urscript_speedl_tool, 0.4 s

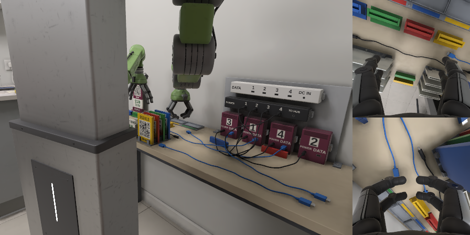R 24 285 1045, 0 100 0, -96 0 -29, 17, tips 19 -16 131, 18 17 130, -18 17 131, -18 -17 131. L -207 225 1204, 0 100 2, 89 1 -46, 126, tips 18 74 147, 18 -74 147, -18 -74 147, -18 74 147. Base. Camera 367, 1 26 97, 100 -2 0

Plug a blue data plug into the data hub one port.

speedl(in_tool([-0.126, 0.103, 0.119, -0.01, 0.00, -0.42]), a=5) # right
rq_move(220) # right
set_thumb([0.000, 0.000, 0.000]) # right
set_index([0.000, 0.000, 0.000]) # right
set_middle([0.000, 0.000, 0.000]) # right
set_ring([0.000, 0.000, 0.000]) # right
speedl(in_tool([0.000, 0.000, 0.000, 0.00, 0.00, 0.00]), a=5) # left
rq_move(0) # left
set_thumb([0.000, 0.000, 0.000]) # left
set_index([0.000, 0.000, 0.000]) # left
set_middle([0.000, 0.000, 0.000]) # left
set_ring([0.000, 0.000, 0.000]) # left
set_base([0.000, 0.000, 0.000])
